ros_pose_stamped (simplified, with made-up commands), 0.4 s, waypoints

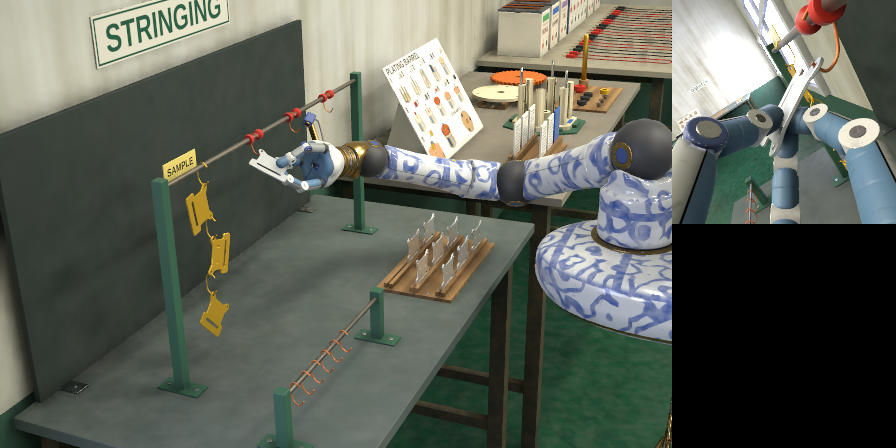R 651 269 309, 28 94 20, 51 3 -86, 0, tips 0 -9 146, 6 5 145, -5 5 145. Base. Camera -136 1674 855, 40 -83 -38, -91 -42 -4
pose: {position: {x: 0.6509, y: 0.2692, z: 0.3088}, orientation: {x: -0.628, y: -0.064, z: -0.300, w: 0.715}}
gripper: {position: 0.0000}
thumb: {thumb_x: 0.0000, thumb_y: -0.0085, thumb_z: 0.1465}
index: {index_x: 0.0062, index_y: 0.0049, index_z: 0.1453}
middle: {middle_x: -0.0053, middle_y: 0.0048, middle_z: 0.1454}
base: {forward: 0.0000, left: 0.0000, turn_left: 0.000}

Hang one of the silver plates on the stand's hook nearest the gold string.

pose: {position: {x: 0.6554, y: 0.2691, z: 0.3008}, orientation: {x: -0.635, y: -0.106, z: -0.341, w: 0.685}}
thumb: {thumb_x: 0.0000, thumb_y: 0.0051, thumb_z: 0.1389}
index: {index_x: -0.0068, index_y: -0.0041, index_z: 0.1363}
middle: {middle_x: 0.0082, middle_y: -0.0041, middle_z: 0.1365}
base: {forward: -0.0002, left: 0.0000, turn_left: 0.000}
